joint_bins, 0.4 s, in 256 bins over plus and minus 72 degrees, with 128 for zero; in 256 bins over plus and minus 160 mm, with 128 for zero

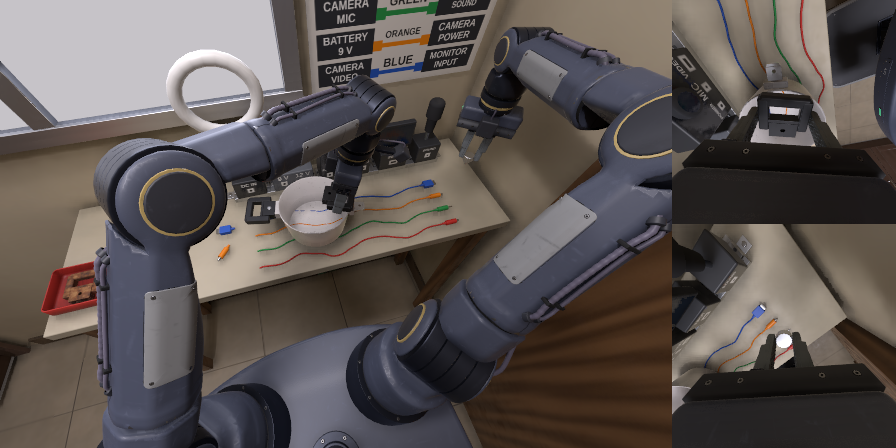R joints 53 17 31 79 -28 79 -158, 410 -490 953, 0 0 -100, -67 -74 0, 23. L joints -46 57 14 62 -31 86 -54, 414 -168 927, 8 16 -98, -88 47 0, 71. Torso joints 408. Camera 39 -26 1410, 52 -18 -83, -33 -94 0

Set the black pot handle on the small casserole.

128 128 128 128 128 128 128 0 114 158 126 82 132 145 142 141 128
